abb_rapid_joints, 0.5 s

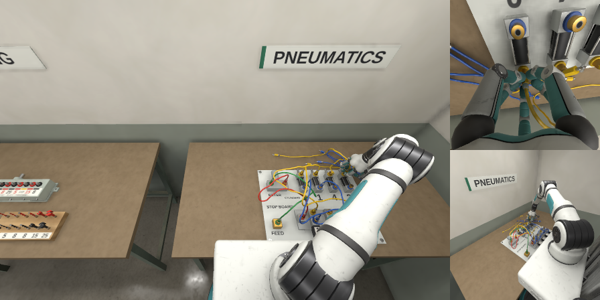R joints 46 68 61 14 48 -86, 576 -476 83, 18 7 -98, 84 50 19, 18, tips 0 -12 140, 14 -4 144, 13 14 144, -13 15 143, -15 -5 144. Torso joints 842. Base. Camera 20 183 934, 64 0 -77, 0 -100 0
MoveAbsJ [46.4,68.0,60.9,14.0,47.9,-86.1], vmax, fine, tool0;
g_MoveTo 17.6;
Set_thumb [0.0,-11.6,140.5];
Set_index [14.5,-4.4,144.1];
Set_middle [12.9,14.2,143.5];
Set_ring [-12.9,14.9,143.1];
Set_little [-15.1,-5.0,144.2];
Set_torso [841.6];
Set_base [0.0,0.0,0.0];

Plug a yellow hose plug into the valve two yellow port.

MoveAbsJ [49.1,58.9,66.8,13.5,51.4,-87.9], vmax, fine, tool0;
g_MoveTo 48.0;
Set_thumb [0.0,-31.5,146.2];
Set_index [30.6,-9.8,146.5];
Set_middle [19.0,26.0,146.3];
Set_ring [-19.1,26.2,146.2];
Set_little [-30.0,-9.7,146.2];
Set_base [0.0,-0.2,0.0];
